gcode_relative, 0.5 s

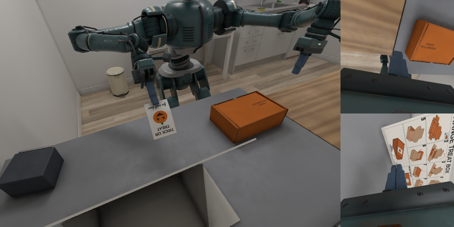R 478 -378 187, 78 -5 -63, 63 -3 78, 0. L 534 203 178, 2 -21 -98, 2 -98 21, 0. Base. Camera 903 -503 489, -72 30 -63, 42 91 -5

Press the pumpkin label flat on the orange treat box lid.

T1 G91 G1 X25.7 Y112.3 Z-1.6 A-0.1 B-1.0 C3.3 S0.1
T2 G91 G1 X0.0 Y0.0 Z0.0 A0.0 B0.0 C0.0 S0.1
